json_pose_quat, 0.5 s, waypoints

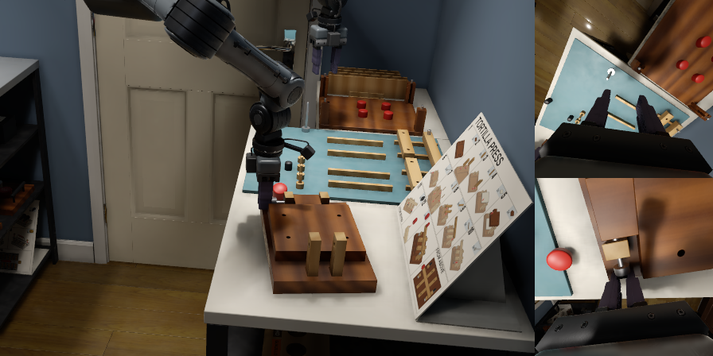R 378 -227 47, 0 0 -100, 34 -94 0, 14. L 399 329 201, 0 0 -100, 82 57 0, 46. Base. Camera 684 -1498 759, -21 87 -45, 96 26 5
{"right": {"position": [0.378, -0.227, 0.047], "rotation": [0.001, -0.985, -0.174, 0.002], "gripper": 0.014}, "left": {"position": [0.399, 0.329, 0.201], "rotation": [0.001, -0.463, -0.886, 0.000], "gripper": 0.046}, "base": [0.000, 0.000, 0.000]}

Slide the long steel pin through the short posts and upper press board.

{"right": {"position": [0.395, -0.220, 0.047], "rotation": [0.001, -0.985, -0.175, 0.001]}, "left": {"position": [0.400, 0.328, 0.201], "rotation": [0.001, -0.464, -0.886, 0.005]}}
